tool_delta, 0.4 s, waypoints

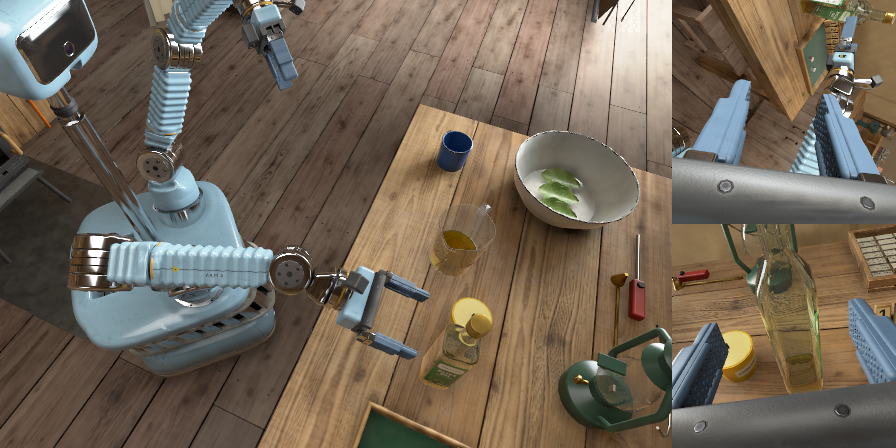R 150 658 238, 92 27 -30, -31 0 -95, 94. L -83 524 690, 41 60 -69, 25 -80 -55, 50. Camera 869, 3 84 55, 100 -3 0

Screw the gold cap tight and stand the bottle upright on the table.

done
